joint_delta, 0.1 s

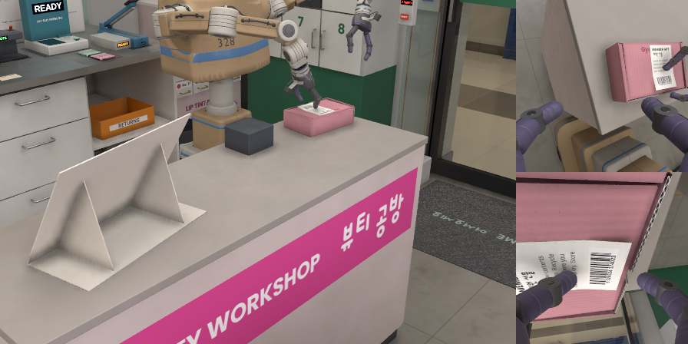R joints 102 5 -109 65 -52 35 -14, 457 -2 83, -10 47 -87, -99 5 14, 55, tips 0 -31 144, 0 41 147. L joints 131 51 -119 99 -52 29 -129, 473 260 216, 28 -48 -83, -20 -88 44, 72, tips 0 45 146, 0 -44 146. Torso joints 484. Base. Camera 1779 -1664 775, -62 66 -41, 73 69 0

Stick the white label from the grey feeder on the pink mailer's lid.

R507479489490483499510530t500473501i500502499 L498496500495501502499501t500500500i500500500 B500500500
